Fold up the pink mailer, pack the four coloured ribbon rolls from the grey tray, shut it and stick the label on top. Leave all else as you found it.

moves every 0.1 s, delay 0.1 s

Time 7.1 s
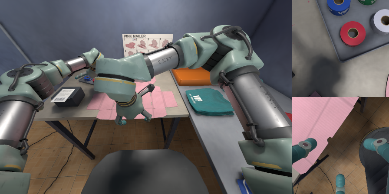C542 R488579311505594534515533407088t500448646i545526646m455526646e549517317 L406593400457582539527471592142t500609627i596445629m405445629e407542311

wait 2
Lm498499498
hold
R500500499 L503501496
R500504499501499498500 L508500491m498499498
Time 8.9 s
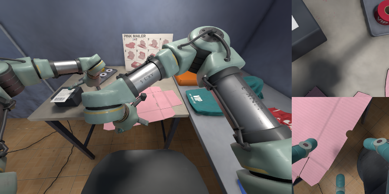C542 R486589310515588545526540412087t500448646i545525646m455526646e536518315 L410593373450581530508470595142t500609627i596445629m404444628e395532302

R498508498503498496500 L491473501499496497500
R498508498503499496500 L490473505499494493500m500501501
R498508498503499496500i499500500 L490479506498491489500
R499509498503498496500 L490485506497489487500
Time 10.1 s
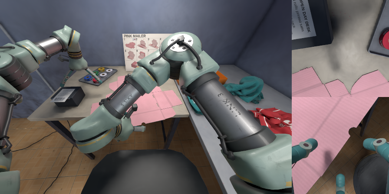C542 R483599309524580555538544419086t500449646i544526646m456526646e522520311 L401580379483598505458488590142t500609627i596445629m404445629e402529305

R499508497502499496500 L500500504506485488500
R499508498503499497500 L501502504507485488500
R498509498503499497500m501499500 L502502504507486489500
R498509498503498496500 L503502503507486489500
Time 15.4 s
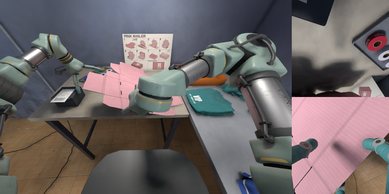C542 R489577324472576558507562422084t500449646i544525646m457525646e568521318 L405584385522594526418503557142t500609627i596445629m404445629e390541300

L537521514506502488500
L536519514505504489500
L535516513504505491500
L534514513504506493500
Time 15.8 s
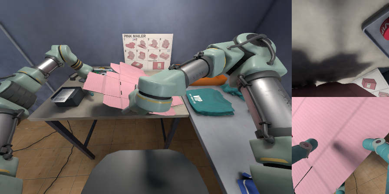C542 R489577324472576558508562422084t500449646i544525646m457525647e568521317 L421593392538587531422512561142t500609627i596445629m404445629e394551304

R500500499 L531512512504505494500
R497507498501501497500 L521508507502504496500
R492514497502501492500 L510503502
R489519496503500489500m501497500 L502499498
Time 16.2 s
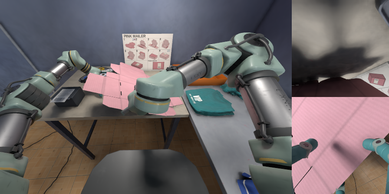C542 R487579323476577559510563423085t500449646i543526646m457525647e562520318 L428596395544584531426514566142t500609627i596445629m404445629e398555307

R488520495503500488500 L501498496
R490521495503500488500 L502498496501501500500
R492521496503500488500 L503497495
R492521497504500486500i500502500 Lm500499499
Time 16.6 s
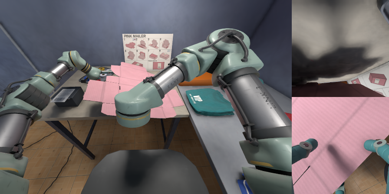C542 R484586322487577562520563425085t500449646i543528647m457524647e551519318 L429596395544584531426514566142t500609627i596445629m405445629e398555306

R492520497504500484500 L502498495
R491520496505500482500m501499500 L501498496500501500500
R491519496505500482500i500498500m500501500 L501498495
R494513497503500487500i500496500m499502500 Lm499500499
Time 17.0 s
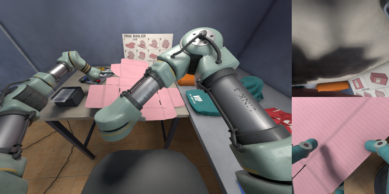C542 R481595321506574567535562429085t500449646i543529647m458523647e530519314 L429596394545584531427514567142t500609627i596445629m405445629e396555305

Ri500496500m499502500
Ri500497500m499502500 Lm498499498
hold
hold
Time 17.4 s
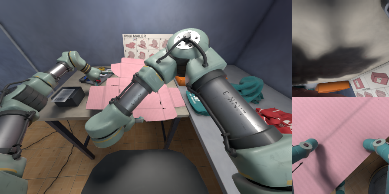C542 R480597321510573568538560430085t500449646i544525647m457525647e526519312 L430596393545584531427514567142t500609627i596445629m405445629e396555305

Lm498499498
hold
Lm498499498
L501497498
Lm498499498
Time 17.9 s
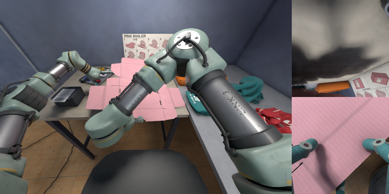C542 R480597321510573568538560430085t500449646i544525647m457525647e526519313 L429596393545584531427514567142t500609627i596445629m405445629e396555305

hold
Lm498499498
L501498499
hold
R501502499501500499500 L499498498
R500507498501500497500 L495497496
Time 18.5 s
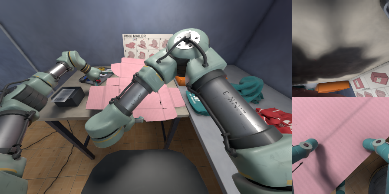C542 R480597321510573568538560430085t500449646i544525647m457525647e526519312 L429596394545584531427514567142t500609627i596445629m404444628e396555305

R499513498502500495500 L492497494
R499515498502500494500 L490496494500500501500m499500499
R499515498502500494500 L490496494
R500514498501500494500 L490496495
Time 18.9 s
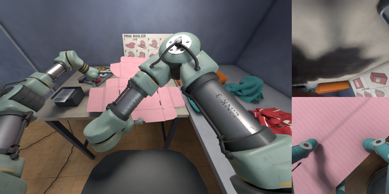C542 R480602321514570569542559431085t500449646i544525647m457525647e520522311 L426596392544584531427514567142t500609627i596445629m404445628e394555304

R501514495500501495500 L491496495
R502512491499501495500 L491496495499500501500
R504508485496503496500 L493497495
R506503479493504497500 L496498496
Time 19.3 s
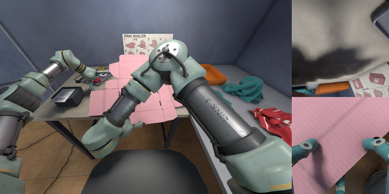C542 R480607319520569569545556431085t500449646i544525647m457525647e515525310 L422595391543585530427513567142t500609627i596445629m404445629e393554303

R510497480491504501500t500498500i502501500m498501500
R514490487491502507500
R517484495492501512500t500496500i504503500m496503500
R519481500492500515500i503502500 Lm500499500
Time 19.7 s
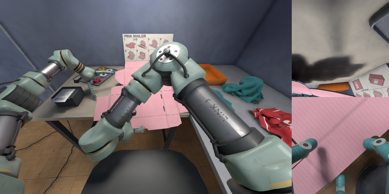C542 R484606313520577560541550423088t500448646i545526647m455526647e523525314 L421595391543585530427514567142t500609627i596445629m405445629e393554303

R520480502493500515500t500495500i505503500m495503500
R519480503493499516500 L501498498
R519480502493500516500t500494500i505503500m495503500
R519480502493500516500
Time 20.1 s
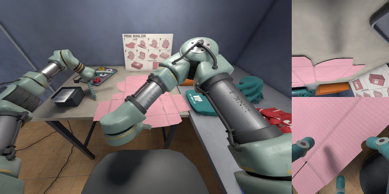C542 R490600314504585553531549419099t500443646i550529647m450529647e545524319 L421595390543585530427514567142t500609627i596445629m404444628e392554302

R519480502493500515500t500495500i505503500m495503500
R519481503493499515500
R519482503492500515500t500495500i505503500m495502500
R519486504492500515500i503502500
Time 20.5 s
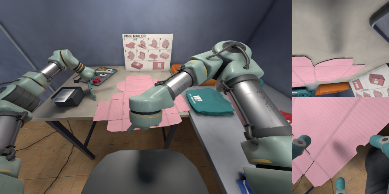C542 R496593315486589544522546414111t500437646i555532647m445532647e568528320 L421595390543585530427514567142t500609627i596445629m404444629e392554302

R518490505491500514500t500495500i504502500m496502500
R517496507491499513500m497502500
R516500509491499513500t500495500i504502500m496503500
R515503510491499512500i503502500
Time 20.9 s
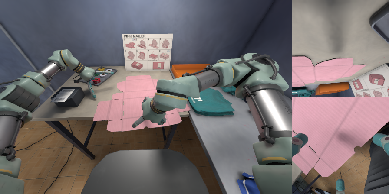C542 R502590317470589534515539409121t500431646i559534647m441534647e588538316 L421595390543585530427514567142t500609627i596445629m404444629e392554302

R515504510491498512500t500495500i505503500m496503500
R515505509490498512500
R516505510490499512500t500496500i504503500m495502500
R515505510491499511500t500497500
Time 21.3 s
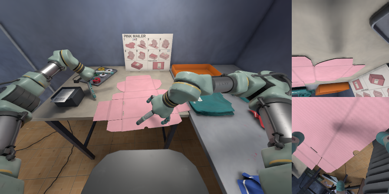C542 R506592321456587522512530405132t500426646i565537647m436537647e603550309 L421595390543585530427514567142t500609627i596445629m404444629e392554302

R515505510491499511500t500496500i504502500m496502500
R515506510491498511500t500497500
R515506510490498512500t500495500i504502500m496502500
R515506510490498512500
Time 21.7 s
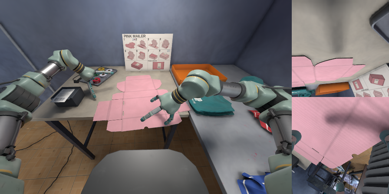C542 R511594325444582510510519402142t500421646i568540647m431540647e613558302 L421595390543585530427514567142t500609627i596445629m404444629e392554302

R512505508492499509500i504501499
R507503504496500505500i505501498
R502501501499500502500i506500498
hold
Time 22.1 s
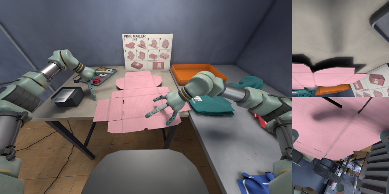C542 R515595327436577503509511401142t500417646i568541647m429541647e616562298 L421595390543585530427513567142t500609627i596445629m404444629e392554303

Ri506500498
Ri506500498
R499501497502497499500i506500498 L497499498501501500500
R496503494504492496500 L492499497501504500500
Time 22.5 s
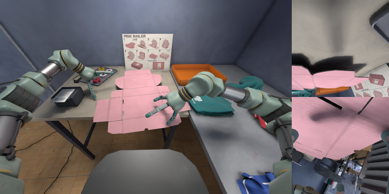C542 R515595327435576503509511401142t500417646i570541647m429541647e617562299 L421595390543585530427513567142t500609627i596445629m404444629e392554303

R494506491505487494500i506499498 L486500496500507500500
R493507490506485494500 L484500495500509500500
R494508490505484494500 L487500495500507499500
R495507490505484495500i501499500 L493498496
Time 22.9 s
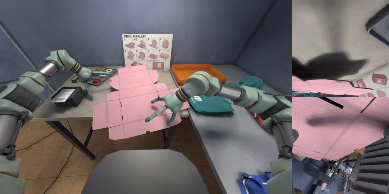C542 R513598324441581498525516405142t500417646i575542645m429541647e613561302 L416595389546585526433513573142t500609627i596445629m404444629e393553303

R495507490505484495500i499499501
R496507491505484495500i498499501
R497507492505484495500i497498502
R498508492504484496500i496497502 L501499499
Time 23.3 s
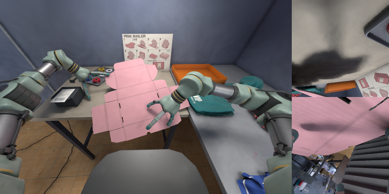C542 R512601321448585491546519413142t500417646i575543645m429541647e608558306 L415595389547584526435514574142t500609627i596445629m404444629e393552303

R498506493503487498500 Lm500501500
R499504496502492499500i496496502
R499501498i497495502
Ri497494502
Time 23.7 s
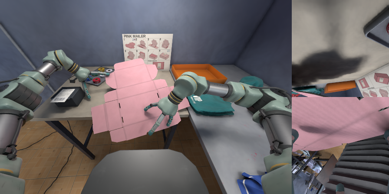C542 R511603319454588487558519421142t500417646i572544646m429541647e606557308 L415595389547584526435514574142t500609627i596445629m404445628e393552304

hold
Ri498494502
Ri498494501
Ri499493501
hold
L501500498
hold
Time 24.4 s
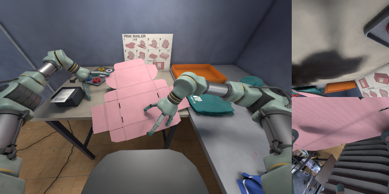C542 R511603319454588487558519421142t500418646i569541647m429541647e606558308 L415595389547585526435514574142t500609627i596445629m404445629e393552304

Ri501495501
hold
Ri502495501 Lm500499500
R500500501500501501500
R500500504499507501500
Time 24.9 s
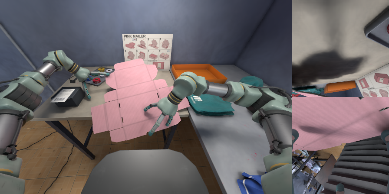C542 R511603319454588487558519421142t500418646i569541647m429541647e606557308 L415595389547584526435514574142t500609627i596445629m404445628e393553304

R500500508499512501500i503495500
R499502508501511501500 L501498499m501501501
R499504505503507500500 L500498499500500501500m502501501
R499504502 L493494500499498503500
